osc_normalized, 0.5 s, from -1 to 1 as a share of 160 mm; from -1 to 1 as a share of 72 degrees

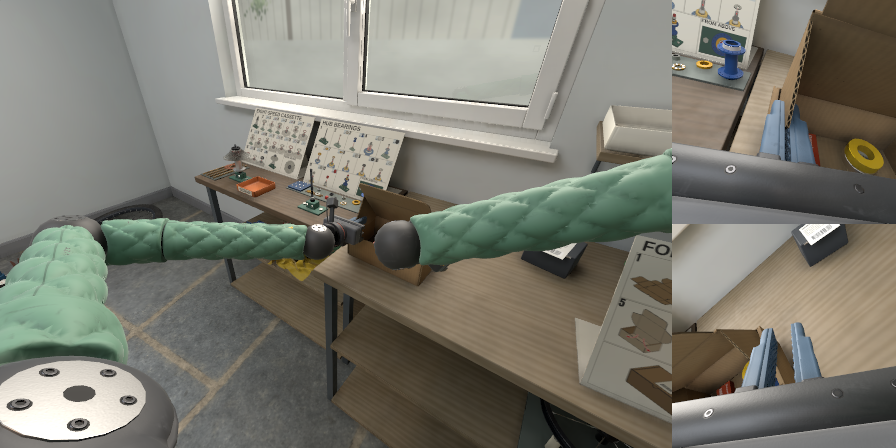R 726 172 939, 89 -21 -40, -35 -89 -31, 16. L 805 447 866, 99 -3 -16, -3 -100 2, 2. Base. Camera 133 59 1326, 69 50 -52, 58 -81 0

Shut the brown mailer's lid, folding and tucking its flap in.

[0.396, 0.234, 0.443, 0.367, 0.216, -0.270, -0.05, 0.001, 0.002, -0.002, 0.000, 0.000, 0.000, 1.00, 0.000, 0.000, 0.000]
